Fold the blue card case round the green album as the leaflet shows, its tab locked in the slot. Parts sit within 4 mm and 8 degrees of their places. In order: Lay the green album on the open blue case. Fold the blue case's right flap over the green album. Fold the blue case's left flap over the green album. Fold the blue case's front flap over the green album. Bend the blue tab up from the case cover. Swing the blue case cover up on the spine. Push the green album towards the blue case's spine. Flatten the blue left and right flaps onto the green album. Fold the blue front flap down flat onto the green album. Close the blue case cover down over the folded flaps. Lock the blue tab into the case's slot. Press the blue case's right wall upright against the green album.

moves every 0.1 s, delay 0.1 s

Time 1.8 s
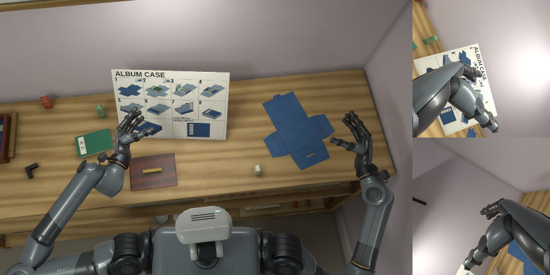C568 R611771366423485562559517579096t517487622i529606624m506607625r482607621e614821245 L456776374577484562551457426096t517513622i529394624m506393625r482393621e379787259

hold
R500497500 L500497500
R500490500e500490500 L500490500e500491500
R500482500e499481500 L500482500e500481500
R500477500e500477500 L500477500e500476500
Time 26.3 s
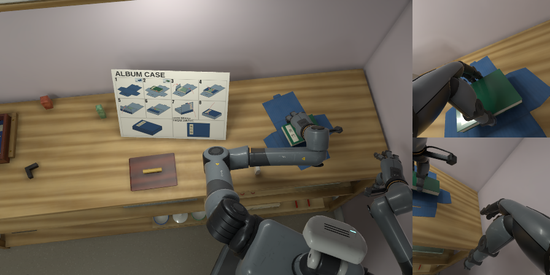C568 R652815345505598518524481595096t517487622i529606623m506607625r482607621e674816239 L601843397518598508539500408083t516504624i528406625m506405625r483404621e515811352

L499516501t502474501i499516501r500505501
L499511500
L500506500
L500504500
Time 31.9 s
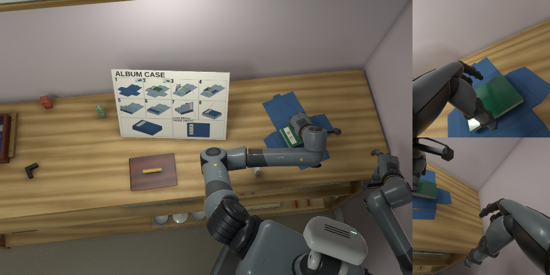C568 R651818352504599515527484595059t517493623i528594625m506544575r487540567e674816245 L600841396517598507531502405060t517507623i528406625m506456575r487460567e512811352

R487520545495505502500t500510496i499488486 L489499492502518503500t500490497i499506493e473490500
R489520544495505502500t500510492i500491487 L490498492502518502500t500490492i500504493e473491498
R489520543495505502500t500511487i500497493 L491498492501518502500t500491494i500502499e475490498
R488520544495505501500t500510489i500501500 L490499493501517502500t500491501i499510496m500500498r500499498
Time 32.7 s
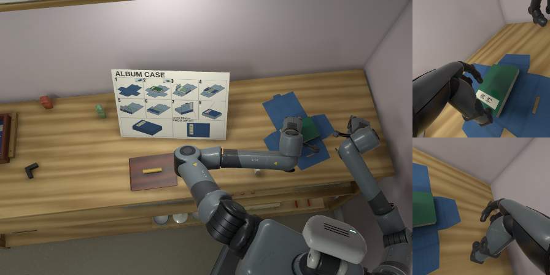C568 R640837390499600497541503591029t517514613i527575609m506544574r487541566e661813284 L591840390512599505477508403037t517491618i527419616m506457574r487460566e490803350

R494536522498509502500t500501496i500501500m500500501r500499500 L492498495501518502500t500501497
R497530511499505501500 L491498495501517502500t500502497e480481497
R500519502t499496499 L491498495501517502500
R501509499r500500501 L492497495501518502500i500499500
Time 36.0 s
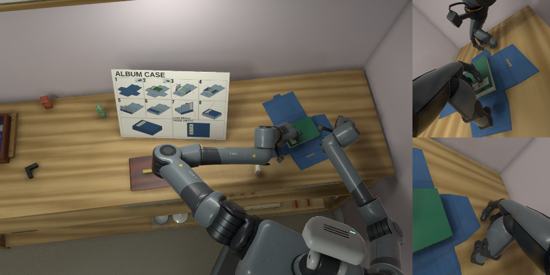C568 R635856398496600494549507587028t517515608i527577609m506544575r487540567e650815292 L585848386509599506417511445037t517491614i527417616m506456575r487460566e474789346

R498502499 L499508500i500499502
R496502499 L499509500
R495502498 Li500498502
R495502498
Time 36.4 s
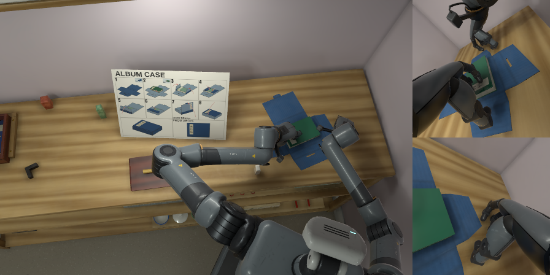C568 R634856397496600494549507587028t517515608i527577609m506544575r487540567e650815292 L585848386509599506417511445037t517491614i527418616m506456575r487460566e474789346

R495502499 Li500497502
R494502499
hold
L499510499i500496502
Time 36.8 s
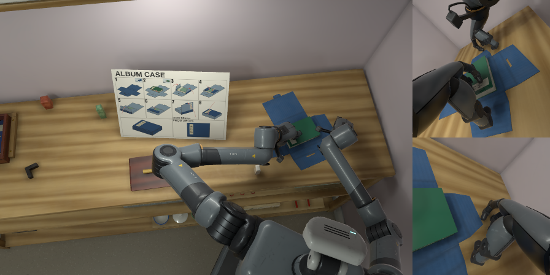C568 R633856396497600494550507586030t517515608i527579609m506544575r487540567e649816292 L585848386509599506417511445037t517491614i527418616m506456575r487460566e474789346

Ri499497500
Ri499496500 L498510499i500495502
R496502502
R496497502i499495500 Li500495502
R495491501498498501500e503493504 Li500495502
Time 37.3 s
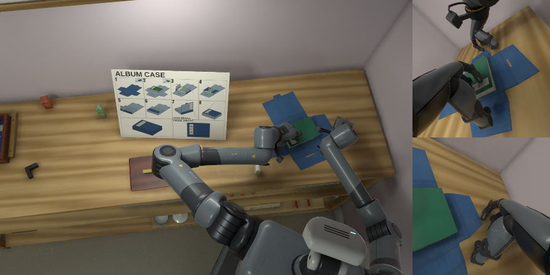C568 R633856397497600494550507586030t517515608i527579609m506544575r487540567e649816292 L585848386510599506417512445037t517491614i527418616m506456575r487460566e474789346

R495486501497498502500i499494500e503492506 L499509499
R494484500497498502500i499494499 Li500494502
R491484499496499502500i499493499
R489485499496499502500i499493498
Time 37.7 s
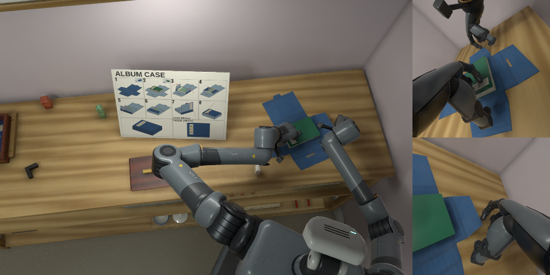C568 R632849396495599491550511586030t517515608i527579610m506544575r487540567e650813293 L585848386510599506417511445037t517491614i527418616m506456575r487460566e474789346

R488487498496499503500i499493498
R488489497497499502500 Li500494502
R490491497497499502500
R492493498497499502500
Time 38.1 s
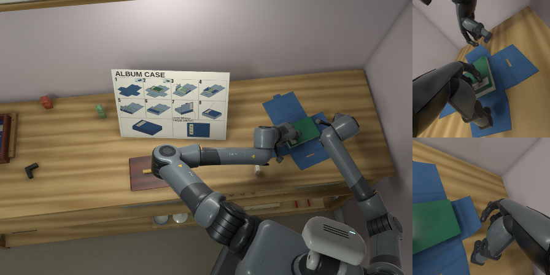C568 R627844395492599486549516586027t517515608i526574609m506544575r487540567e649812296 L585848385510599506417511445038t517491614i527417616m506456575r487460566e474789346

R495496499i500499499
R499499500499500500500i500501500 L500509500
hold
Ri500502500
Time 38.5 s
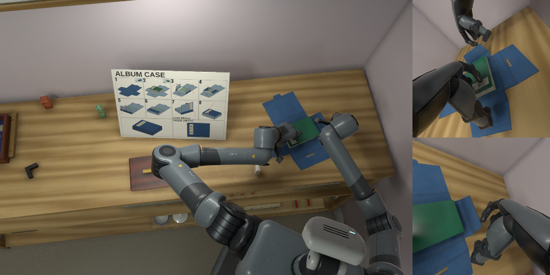C568 R626842394491598484548519586027t517515608i526574608m506544575r487540567e648811297 L585848386510599506417511445038t517491614i527417616m506456575r487460566e474789346

hold
Ri500502500 L499509500
R500501502
R501502503
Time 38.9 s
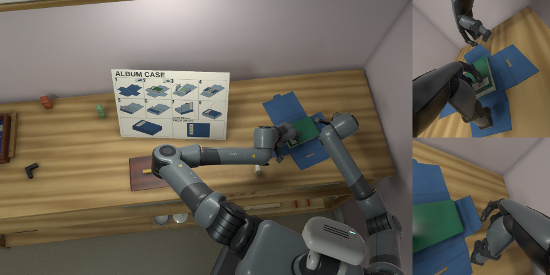C568 R626842394491598484548519585028t517515608i527576608m506544575r487540567e648811297 L585848386510599506417511445037t517491614i527417616m506456575r487460566e474789346

Ri500501500
hold
hold
Ri500500501
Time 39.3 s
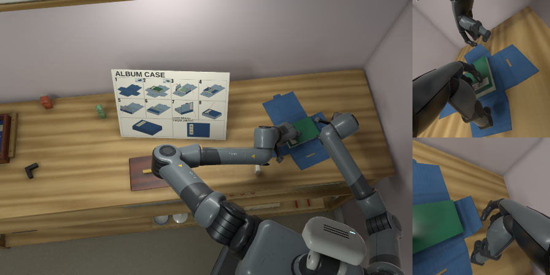C568 R626842394491598484548519585029t517515608i527577609m506544575r487540567e648811297 L585848386510599506417511445037t517491614i527417616m506456575r487460566e474789346

R499500499501498500500 Li500494502
R497499495502495499500
R495500493504491498500i500499500
R494501494505488498500
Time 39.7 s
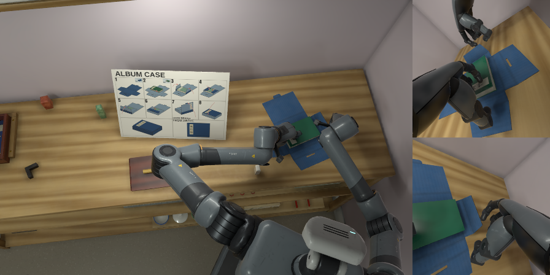C568 R625842393493599486544516588029t517515608i527578610m506544575r487540567e649812296 L585848386510599506417511445037t517491614i527417616m506456575r487460566e474789346

R493503495505487498500i500498499 Li500493501
R493507495506488498500
R493510496506488498500i500498499
R494511497506488498500i500498500
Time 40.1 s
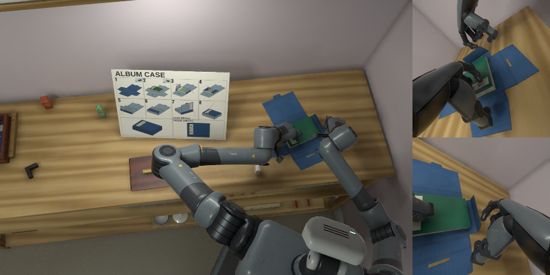C568 R622843390498600494527506596029t517515608i527577609m506544575r487540567e652815290 L585848386510599506417511445038t517491614i527417615m506456575r487460566e474789346

R494511497507489499500 L500509500
R495509497508490499500 Li500494502
R495509498509491499500
R496509498510493500500
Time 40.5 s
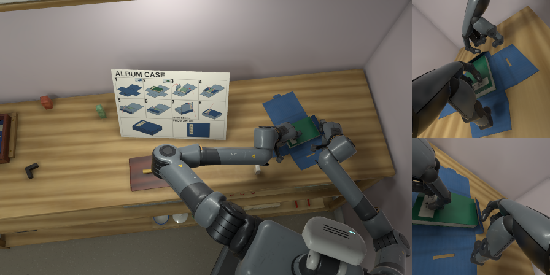C568 R619846389501600506511494599028t517515608i527576609m506544575r487540567e655818283 L585848386510599506417511445038t517491614i527416615m506456575r487460566e474789346

R495508498510494500500 Li500494503
R496509499510496500500
R497510500509498500500i500501500
R499511500507499500500e501506488
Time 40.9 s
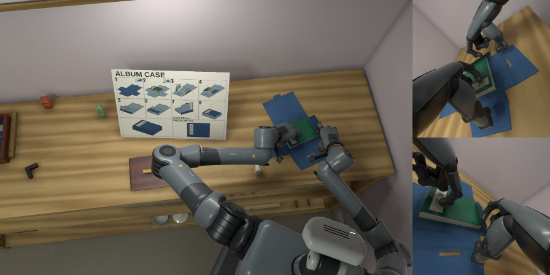C568 R617849389501598522504478598028t517515608i527576608m506544575r487540567e657822276 L585848385510599506417511445038t517491614i527417616m506456575r487460566e474789346

R500512500505500500500
R500512501
Ri500500502
R501511501
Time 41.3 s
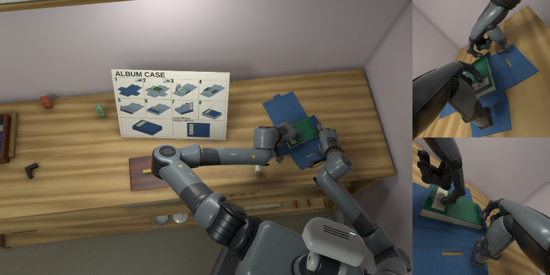C568 R617850389501595530504470595028t517515608i527577607m506544575r487540567e657824272 L585848385510599506417512445038t517491614i527417616m506456575r487460566e474789346

Ri500501503
Ri500501504
Li500495501
R501508501i500501504 Li500496501
R501503501i500501504
R500497502495502500500 Li500497501
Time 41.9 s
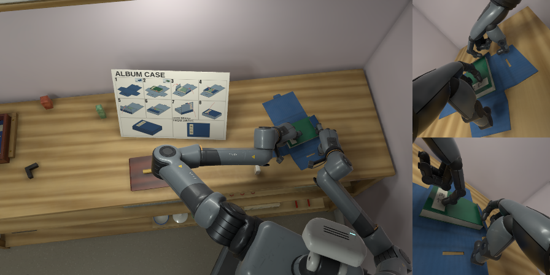C568 R617850388501595530504470595029t517515608i527577608m506544575r487540567e657825272 L585848385510599506417512445039t517491614i527415616m506456575r487460566e474789346

R500492502492507500500
R500489502491510500500 Li500498502
R501488502492509501500i500499499
R503491503492508501500i500499498
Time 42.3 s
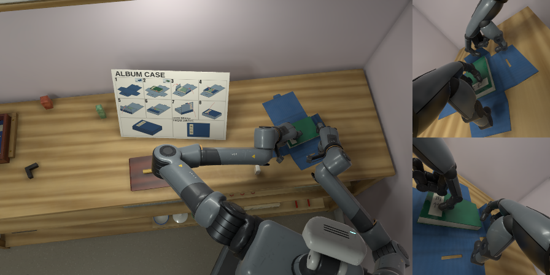C568 R616847388502598521512479597029t517515608i527578612m506544575r487540567e655823276 L585848385510599506417512446038t517491614i527415616m506456575r487460566e474789346

R503492503492507501500i500499498
R502495503494505501500 Li500499502
R501498502i500500499
hold
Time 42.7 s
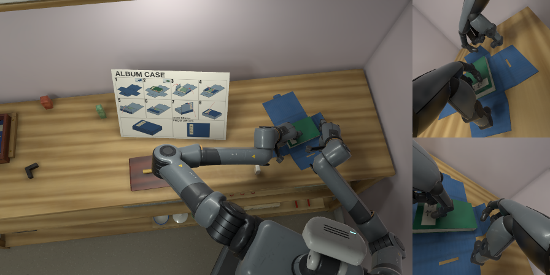C568 R617843388502599511522489597028t517515608i527577610m506544575r487540567e652821282 L585848385510599506417512446038t517491614i527416616m506456575r487460566e474789346

hold
Li500499501
R505500504498504500500
R513497508494509501500
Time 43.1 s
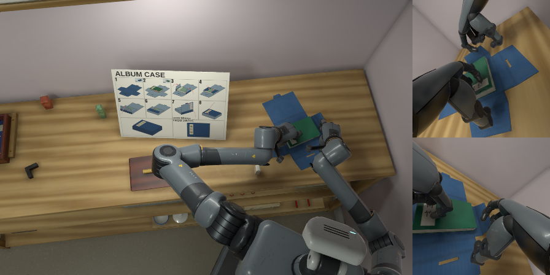C568 R617843388502599510523490597028t517515608i527577609m506544575r487540567e652821282 L585848385510599506417512446038t517491614i527416616m506456575r487460566e474789346

R519497511492512503500
R522499512491514504500 Li500500502
R520505511492514503500
R516512510495512502500
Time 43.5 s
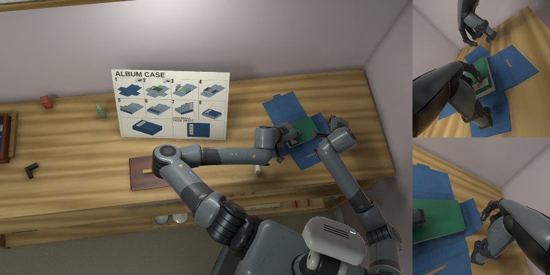C568 R625842392499600498541502591028t517515608i527577609m506544575r487540567e650818289 L585848385510599506417512446038t517491614i527416616m506456575r487460566e474789346

R510519507497509501500
R503523502e498501499
R496524499
R493521498 Li500500501
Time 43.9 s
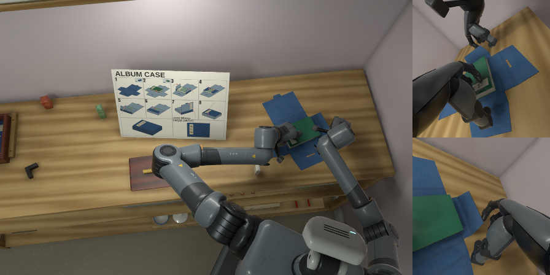C568 R628850394497600494550507586028t517515608i527577609m506544575r487540567e647817291 L585848385510599506417512446038t517491614i527416616m506456575r487460566e474789346

R492515498
R493508498
R494502498
R495498499
